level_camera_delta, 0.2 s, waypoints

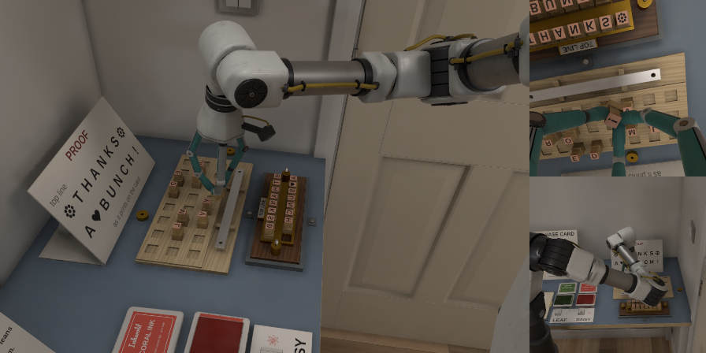R -71 573 652, -10 99 10, -75 -1 -67, 9, tips 0 -19 199, 6 4 199, -5 5 200. Base. Camera 691, 3 64 77, 100 -5 0

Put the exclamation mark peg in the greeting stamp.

R572500475497551510491t500512496i495493497m506491496 B500500500
